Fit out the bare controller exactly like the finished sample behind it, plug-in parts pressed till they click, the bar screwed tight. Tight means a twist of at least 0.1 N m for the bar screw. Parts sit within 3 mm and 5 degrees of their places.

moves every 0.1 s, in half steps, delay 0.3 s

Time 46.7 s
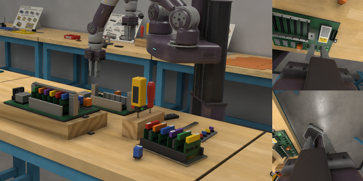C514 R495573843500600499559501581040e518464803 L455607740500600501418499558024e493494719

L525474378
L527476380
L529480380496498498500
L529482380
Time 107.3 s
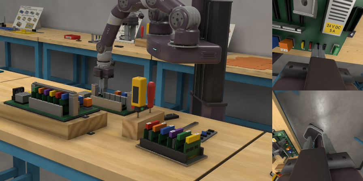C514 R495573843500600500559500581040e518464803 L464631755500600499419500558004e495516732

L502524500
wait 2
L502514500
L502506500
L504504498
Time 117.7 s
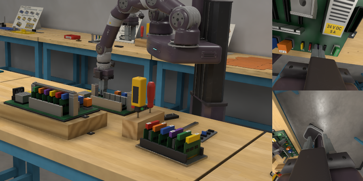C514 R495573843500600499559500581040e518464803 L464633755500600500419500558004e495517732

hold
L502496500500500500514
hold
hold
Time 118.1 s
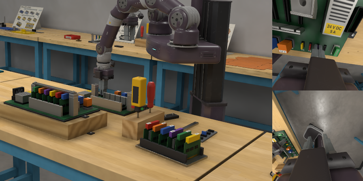C514 R494573843500600499559500581040e518464802 L464633755500600500419500558004e495517732

L502498498
hold
hold
L502482498
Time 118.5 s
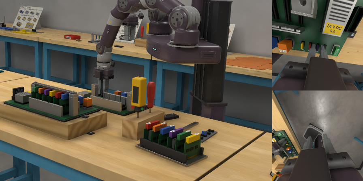C514 R495573843500600499559500581040e518464803 L464632755500600500419500558018e495517732

L502462496
L502434490500502500500
L504412478500504500500
L506400456500508500500
L506398436500514500500
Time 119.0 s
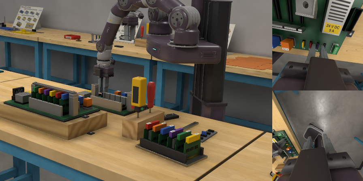C514 R494573843500600499559500581040e518464803 L464629755500600500419500558018e496513731

L508406420498518500500
L512416408498520498500
L516428400498522498500
L518436394498522498500
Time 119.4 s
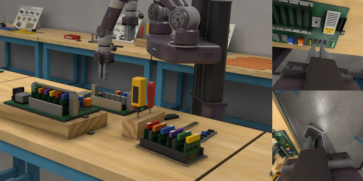C514 R495573843500600499559500581040e518464803 L465611748499600501422499562018e499494723

L524444390498524498500
L530450390498526500500
L535456388496528500500
L539462388496528498500
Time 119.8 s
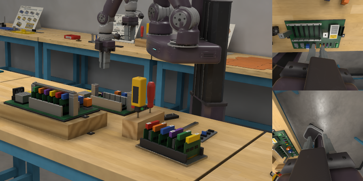C514 R495573843500600499559500581040e518464803 L468592726499600501434499575018e505478708

L543468388496528498500
L550472390498530498500
L558478392498530498500
L564482394496530500500
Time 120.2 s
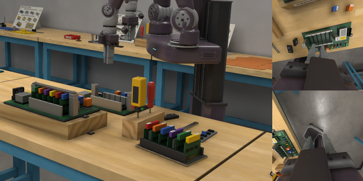C514 R495573843500600499559501581040e518464803 L475582702499600501450499587018e514467694

L570486398496532500500
L574492404496532498500
L578496408496530498500
L584500410496530498500
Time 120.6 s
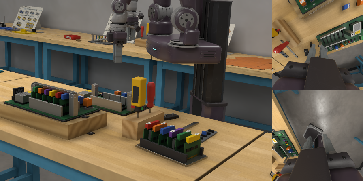C514 R495573843500600499559501581040e518465803 L485578682500600501468499595018e525461683

L590506416496530498500
L596510422496530498500
L598516428496530496500
L602520432496530496500
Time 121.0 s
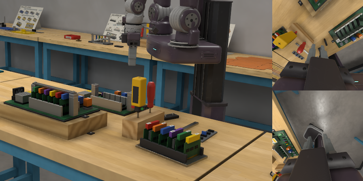C514 R495573843500600499559501581040e518465803 L504576660499600501493499600018e535459676

L606526440498530496500
L608532444496528496500
L608540448496526496500
L608544454498526496500
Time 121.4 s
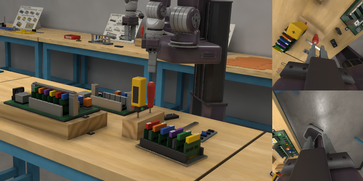C514 R495573843500600499559501581040e518465803 L524580645499600501516499599018e542459669

L608554460498526496500
L604562464496524496500
L596576470496520496500
Re498500500 L586586476498518496500e566578442
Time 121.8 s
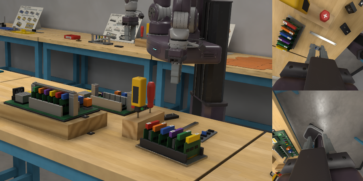C514 R495573843500600499559501581040e518465803 L547588635498600501535499594018e550464656

Re500498500 L568592484498514498500e556588458
L544586490498510498500e546582454
L524566494e532562456
L510544496e518542472
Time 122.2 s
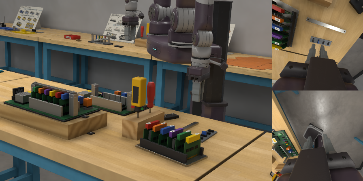C514 R495573843500600499559500581040e518464803 L567604628499600501549500587018e564478640

L502522498e506522486
L498508500
L498500502
hold
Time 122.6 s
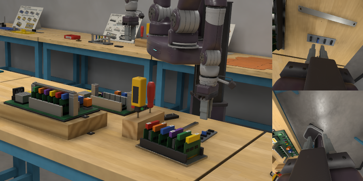C514 R495573842500600499559500581040e518464803 L574619627500600501553500585018e571492631

hold
hold
hold
L498500500
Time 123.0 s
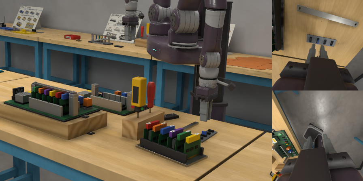C514 R495573842500600500559500581040e518464803 L573620627500600500553500585018e572493630

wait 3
L500506500500502500504
L500514500
L500528500
L500538502
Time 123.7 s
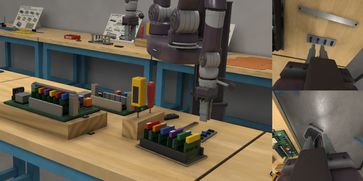C514 R495573842500600500559500581040e518464803 L573620627500600500553500585018e571493630

L500542500
L500542500
L500532502
L500518500
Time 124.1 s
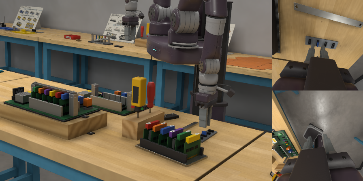C514 R495573842500600499559500581040e518464803 L574627627500600500554500584022e572499628

L498508500
hold
hold
hold
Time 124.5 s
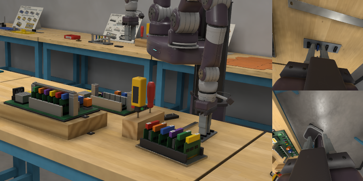C514 R495573842500600500559500581040e518464803 L574633627500600500554500584022e573506625

L500498500500500500478
hold
hold
hold
hold
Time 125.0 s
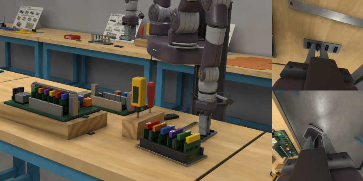C514 R495573842500600500559500581040e518464803 L574633627500600500554500584006e573506625

hold
L500484502
L500462502
L498434502
L498408500
Re500502500 L494388502e482392546
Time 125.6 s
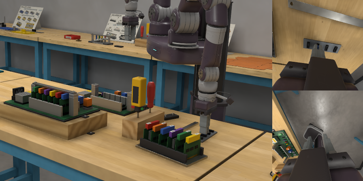C514 R495573842500600500559500581040e518464803 L574632627500600500554500584004e573505626

L486380504502498500500
L466382510502492500500
L442392516502488500500
L420410524502484502500
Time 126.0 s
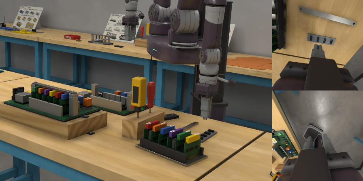C514 R495573842500600500559500581040e518464803 L573613627500600499554501584004e570486633

L404428530502480504500
L394444534502478504500
L390454538502476504500
L388466547504474504500
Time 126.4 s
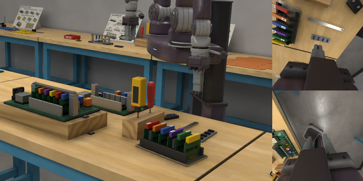C514 R495573843500600500559500581040e518464803 L562590630501600499547501589004e558466651

L388474553504472504500
L390482556504472504500
L392488560502472504500
L394494566502470504500
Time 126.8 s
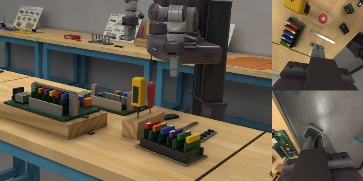C514 R495573843500600500559500581040e518464803 L539580638502600499530501595004e547459665

L398498572504470506500
L404504576504470506500
L406508580504470504500
L412512584504470502500
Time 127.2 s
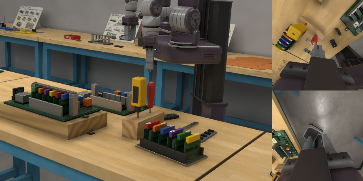C514 R495573843500600500559500581040e518464803 L516577650502600498509502600004e539458673

L418516590504470502500
L424520594504470504500
L428524596504470504500
L434526600504470502500
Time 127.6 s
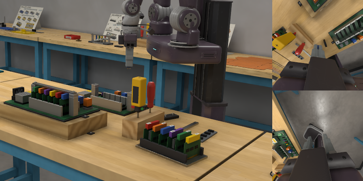C514 R495573843500600500559500581040e518464803 L496579667501600498487502599004e527460678

L440530604504472502500
L448532606504472502500
L452534606504472502500
L458538606504472502500
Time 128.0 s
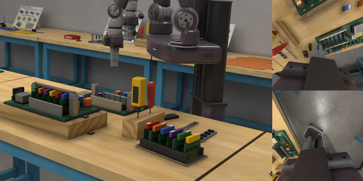C514 R495573843500600500559500581040e518464803 L480584687501600498465502594004e515466687

L464542608504474502500
L468544610502474502500
L472548610502474502500
L478554610504474502500
